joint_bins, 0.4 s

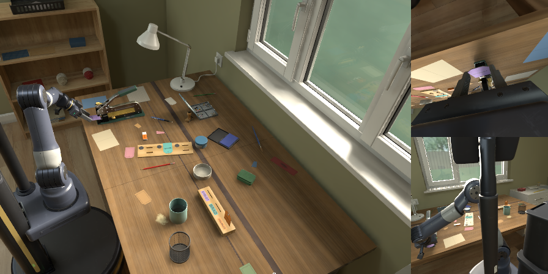R joints -64 21 97 -43 60 97, 362 321 810, 60 -13 -79, 20 98 -1, 47. Torso joints 266. Base. Camera -30 -1145 1929, 49 57 -66, 79 -62 5

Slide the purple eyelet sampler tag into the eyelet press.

129 128 128 128 127 127 85 128 128 128 128
